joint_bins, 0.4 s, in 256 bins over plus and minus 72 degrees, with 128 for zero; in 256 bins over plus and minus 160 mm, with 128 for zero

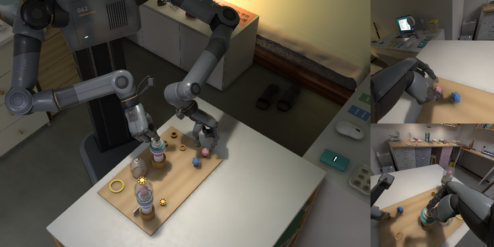R joints 36 37 -62 121 10 -85 115, 519 7 172, 15 43 -89, 89 -46 -7, 0, tips 16 40 123, 24 50 125, 6 44 67, -13 41 59. L joints 44 53 -59 103 -154 88 -47, 562 184 83, 32 -18 -93, -38 -92 5, 21, tips 17 -21 124, 26 -72 125, 6 -44 75, -13 -40 67. Torso joints 700. Camera 1372 -288 1279, -59 28 -76, 45 90 -1

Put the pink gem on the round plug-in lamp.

128 128 128 128 128 128 128 0 128 128 128 128 128 128 128 128 129 128 128 129 127 126 124 124 125 124 130 48 128 127 128 128 131 128 128 128 127 128 128 127 128
